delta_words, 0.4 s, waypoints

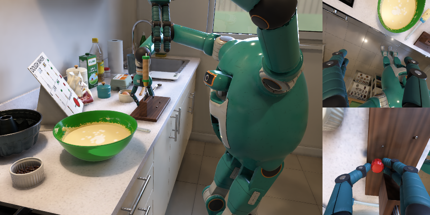R -80 460 1203, -1 100 1, 100 1 -7, 24, tips 0 -20 145, 12 21 146, -12 21 147. L -6 97 706, 0 100 -1, -15 1 99, 126, tips 0 75 145, 12 -74 147, -12 -74 147. Base. Camera 497, 1 37 93, 100 -2 0

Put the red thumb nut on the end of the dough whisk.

R right 0 tipaway 0 close 18t500513495i500490497m500489497 L right 1 B500500500
